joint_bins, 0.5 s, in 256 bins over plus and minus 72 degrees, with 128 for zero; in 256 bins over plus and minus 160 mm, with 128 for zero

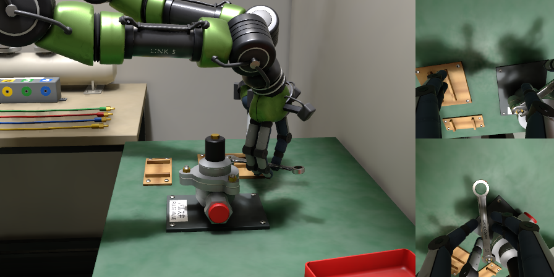R joints -8 4 82 30 -56 130, 532 -111 99, 0 1 -100, -68 -74 -1, 22, tips 0 -20 146, 12 19 146, -12 19 146. L joints -18 17 63 40 -79 87, 523 5 89, 1 1 -100, -24 -97 -1, 126, tips 0 75 145, 12 -73 147, -12 -74 147. Torso joints 815. Base. Camera 366 -1021 457, 6 95 -32, 100 -6 0

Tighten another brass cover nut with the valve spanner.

124 125 133 119 132 132 45 128 128 128 128 128 128 128 128 128 128 128 128 128 128 128 255 128 128 128 128 128 128 128 128 128 128 128 128 128
